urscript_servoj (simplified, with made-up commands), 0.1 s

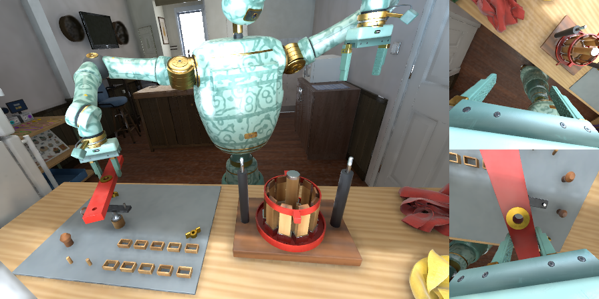R joints 62 112 -80 116 -111 80 -18, 242 -552 186, -3 -1 -100, -1 -100 1, 44. L joints 138 53 -109 111 158 -118 95, 399 255 427, 0 0 -100, 0 -100 0, 110. Torso joints 376. Base. Camera 898 -304 543, -86 21 -47, 28 96 -9
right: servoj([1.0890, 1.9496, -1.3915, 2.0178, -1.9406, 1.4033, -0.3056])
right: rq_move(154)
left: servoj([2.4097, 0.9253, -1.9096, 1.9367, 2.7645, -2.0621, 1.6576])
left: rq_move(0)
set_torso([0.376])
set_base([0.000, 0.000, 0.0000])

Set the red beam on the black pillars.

right: servoj([1.0826, 1.8705, -1.2607, 2.1535, -2.0222, 1.5333, -0.2571])
right: rq_move(178)
left: servoj([2.4104, 0.9277, -1.9094, 1.9369, 2.7652, -2.0628, 1.6567])
set_base([0.000, 0.000, -0.0005])
